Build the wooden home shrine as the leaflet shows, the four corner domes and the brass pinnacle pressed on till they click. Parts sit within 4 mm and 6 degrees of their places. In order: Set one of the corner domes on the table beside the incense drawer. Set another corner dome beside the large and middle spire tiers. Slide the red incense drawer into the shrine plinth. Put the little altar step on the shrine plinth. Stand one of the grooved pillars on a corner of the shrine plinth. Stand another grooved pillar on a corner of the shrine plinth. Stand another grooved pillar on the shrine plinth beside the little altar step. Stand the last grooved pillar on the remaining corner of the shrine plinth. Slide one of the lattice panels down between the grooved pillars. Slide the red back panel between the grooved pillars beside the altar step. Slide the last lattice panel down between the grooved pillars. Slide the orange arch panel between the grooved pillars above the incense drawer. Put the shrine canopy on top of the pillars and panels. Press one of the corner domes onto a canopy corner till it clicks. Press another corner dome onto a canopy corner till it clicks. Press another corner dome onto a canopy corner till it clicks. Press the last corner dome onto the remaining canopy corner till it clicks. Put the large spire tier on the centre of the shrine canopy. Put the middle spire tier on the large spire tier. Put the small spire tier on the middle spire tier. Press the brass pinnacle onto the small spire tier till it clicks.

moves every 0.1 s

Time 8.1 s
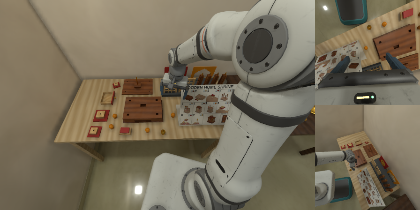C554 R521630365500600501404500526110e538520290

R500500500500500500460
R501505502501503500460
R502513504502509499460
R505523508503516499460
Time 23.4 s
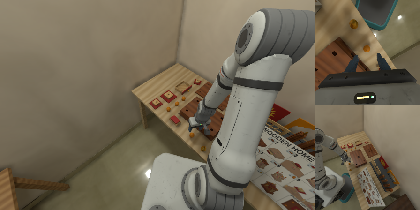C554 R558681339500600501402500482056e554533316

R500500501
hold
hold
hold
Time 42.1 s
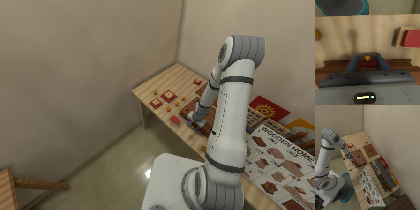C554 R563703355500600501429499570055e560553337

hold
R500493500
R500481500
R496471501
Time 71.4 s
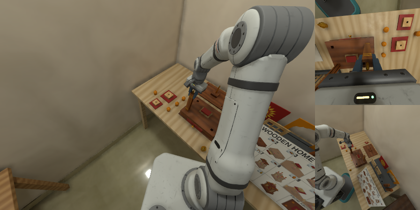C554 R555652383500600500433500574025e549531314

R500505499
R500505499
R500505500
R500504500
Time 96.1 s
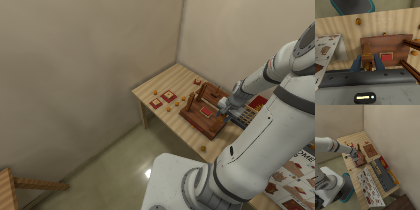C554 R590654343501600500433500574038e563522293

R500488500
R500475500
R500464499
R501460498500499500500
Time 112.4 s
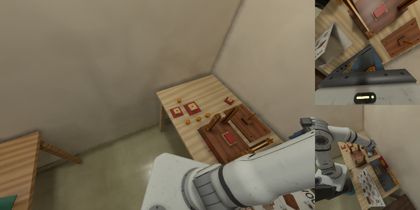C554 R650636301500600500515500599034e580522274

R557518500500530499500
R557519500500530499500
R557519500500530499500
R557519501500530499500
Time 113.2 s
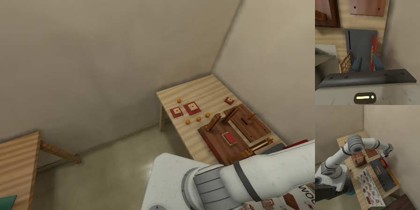C554 R699652301500600500587500549034e618549279

R527509500500514499500
R515505501500508499500
R506502501
R501500500500501499500
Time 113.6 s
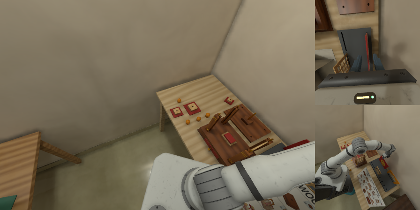C554 R705654301501600500592500539034e623556280

hold
hold
R500504500
R500509500
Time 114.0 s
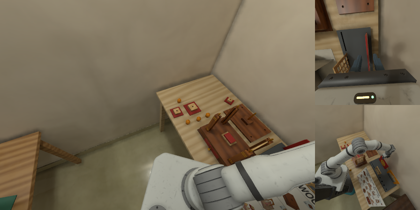C554 R705655301501600500592499539034e623556280

R500516500
R501522500
R500524500
R500522500
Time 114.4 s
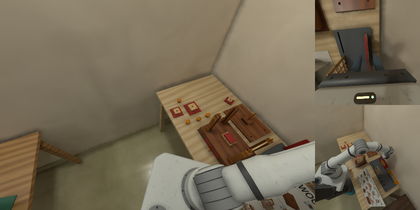C554 R705663301501600500592499539034e626560280

R500517500
R500513500
R500507500
hold
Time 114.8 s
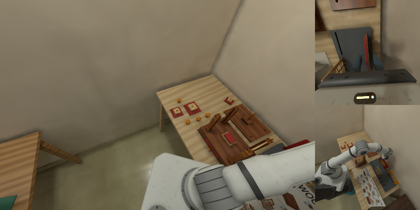C554 R705668301501600500592499539034e628563281

hold
R500500500500500500466
hold
hold
hold
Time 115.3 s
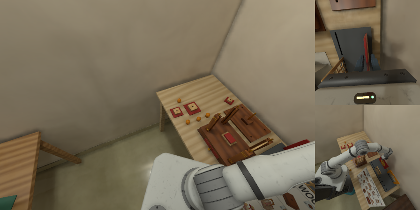C554 R705668301501600500592499539016e628563281

hold
hold
hold
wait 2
R500494500
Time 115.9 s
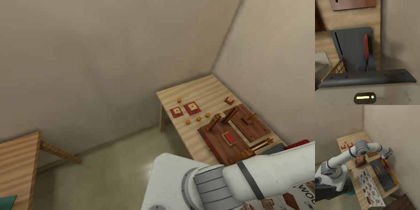C554 R705668301501600500592499539005e628563281

R500486500
R499478500
R497475501
R488474505
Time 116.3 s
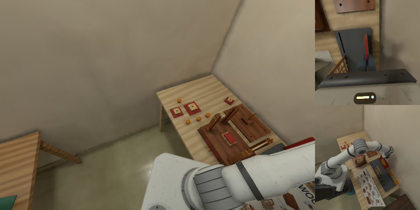C554 R704660301501600500592499539005e625559280

R476472510
R466468516
R459465519
R456464520
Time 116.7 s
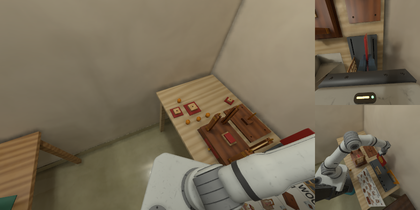C554 R689646308501600500592499539005e613545282

R455464520
R456463520
R456463520
R455464520
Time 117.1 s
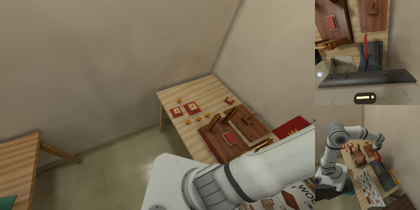C554 R670630317501600500592499539005e596532282

R455464520
R456463520
R456463520
R456464520
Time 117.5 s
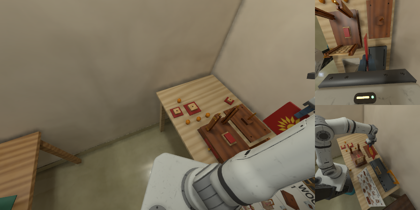C554 R651615326501600500592499539005e579523280

R456463520
R456464521
R455466522
R456475521
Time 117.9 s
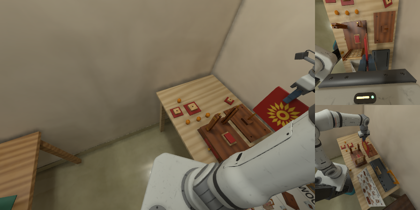C554 R632601335502600500592499539005e565518276

R459486519
R470498514
R484508508
R494510503
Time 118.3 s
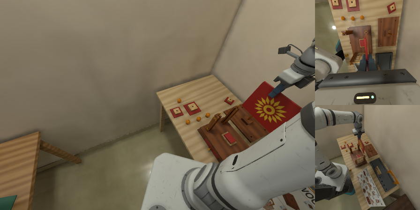C554 R621601340501600500592499539005e559517274

hold
hold
hold
R501501501
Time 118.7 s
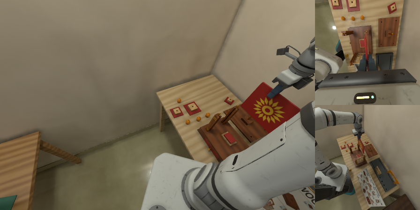C554 R620602340501600500592499539005e559517275

R500504501
R500505500
R500505500
R500505500
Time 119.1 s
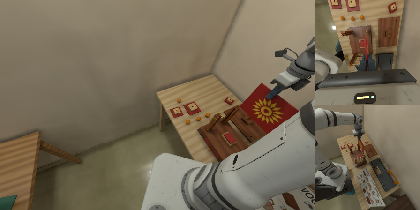C554 R621604340501600500592499539005e560517275

R500505500
R500504499
R500504499
R500505500
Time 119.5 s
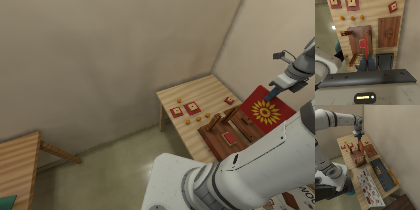C554 R621606340501600500592499539005e560517276

R500505500
R500505500
R500505500
R500505500
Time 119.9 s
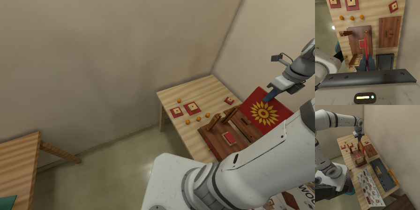C554 R621609340501600500592499539005e561518276

R500505500
R500505499
R500505499
R500503500
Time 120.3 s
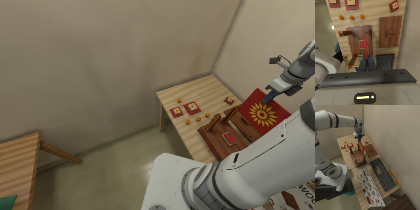C554 R621611340501600500592499539005e561518277

hold
hold
R500501500
R500510500
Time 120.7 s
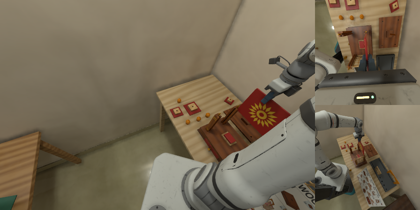C554 R621612340501600500592499539005e561518277

R500520499
R500533499
R500542500
R500548500
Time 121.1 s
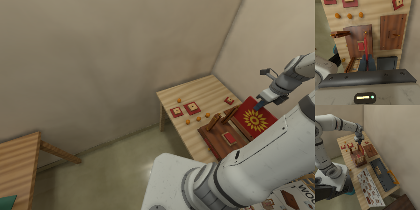C554 R621628340501600500592499539005e565520282

R500549500
R499548499
R499544500
R500535500
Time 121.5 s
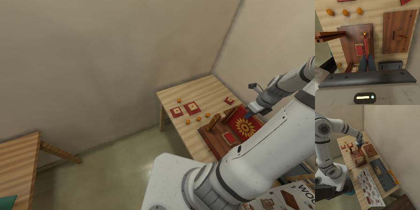C554 R621648340501600500592499539005e574524290

R500525499
R500516499
R500510500
R500505500
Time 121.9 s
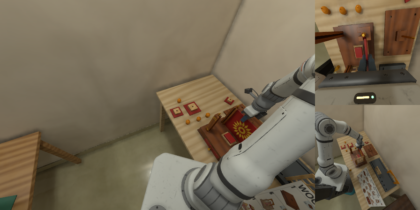C554 R621654340501600500592499539005e578527294

hold
hold
R500500500
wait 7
R500500500500500500529
hold
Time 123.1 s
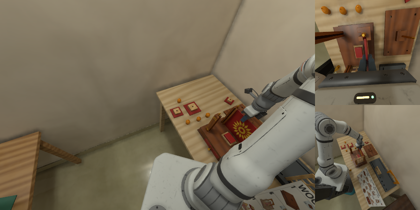C554 R621654340501600500592499539009e578527294

hold
hold
hold
hold
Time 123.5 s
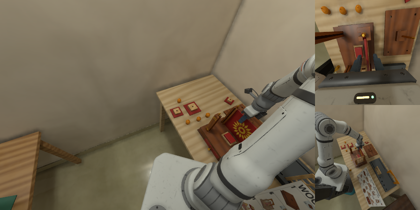C554 R621654340501600500592499539034e578527295

R500497500
R500488500
R500479499
R502474496
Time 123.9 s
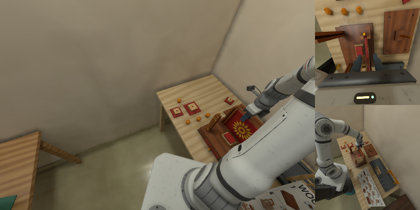C554 R621648340501600500592499539034e576525292

R507474491
R517476479
R526479468
R532481460
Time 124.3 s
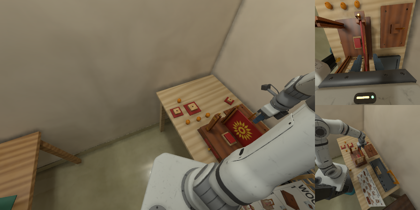C554 R629638330501600501592499539034e573522284

R534483457
R536488455
R537494454
R537502454
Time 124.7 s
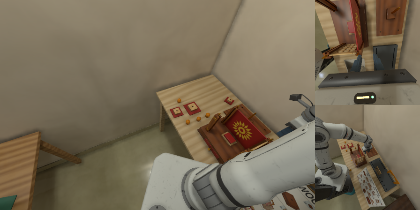C554 R645634310501600501592499539034e576521276

R536510454
R536516454
R536519455
R536520456
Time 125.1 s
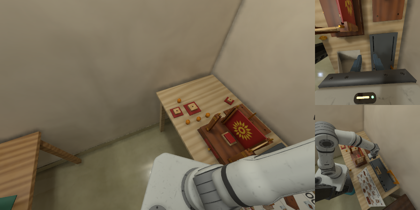C554 R660640290500600500592499539034e587525272

R535521456
R536521456
R535520457
R532519460
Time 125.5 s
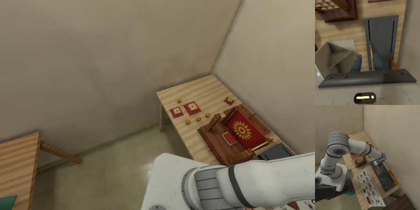C554 R674649271500600500592500539034e600532266

R528517465
R521512475
R513508484
R506503492
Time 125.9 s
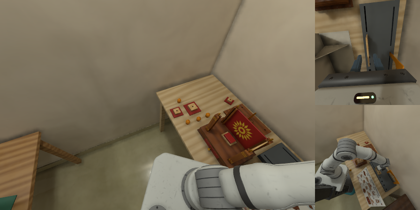C554 R682654262500600500592500539034e609538261

hold
hold
R499500501
hold
R500501500
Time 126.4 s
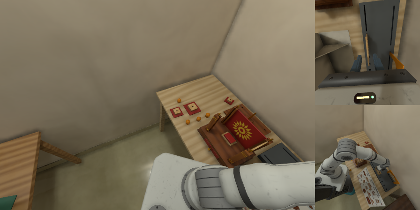C554 R682654261501600500592499539034e609538260

R500506500
R500512501
R500519501
R500524501
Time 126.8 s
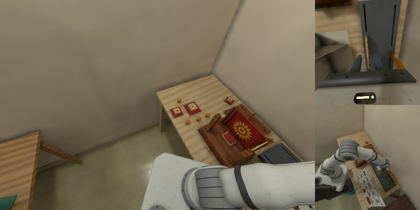C554 R683657262501600500592499539034e611540261

R500523500
R500519500
R500514500
R499510500
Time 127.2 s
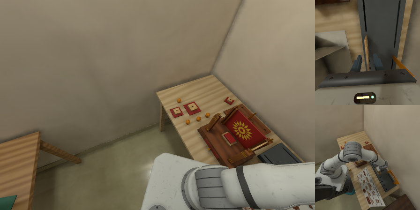C554 R683667262501600500592499539034e616544261

R499505500
hold
R500500500
hold
R500500500500500500466
hold
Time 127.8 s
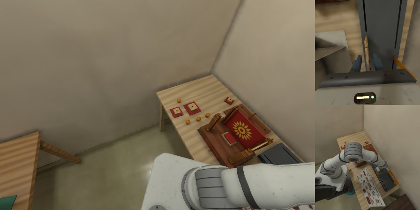C554 R683669262501600500592499539034e616545261

hold
hold
hold
hold
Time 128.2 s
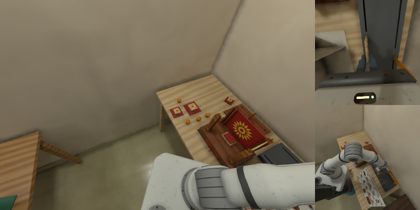C554 R682669262501600500592499539006e616545261

hold
hold
R500497500
R500489500
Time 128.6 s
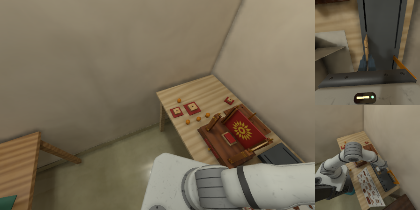C554 R682668262501600500592499539005e616545261

R500480500
R498474502500499500500
R495471506500497500500
R487463514500493500500
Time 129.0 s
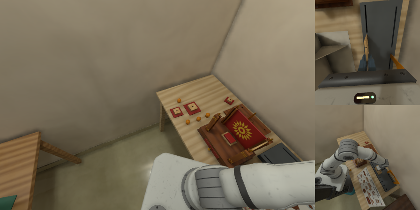C554 R681656263501600500591499542005e610539261

R480456521500489500500
R476451525500487500500
R474449526500486501500
R474448527500486501500
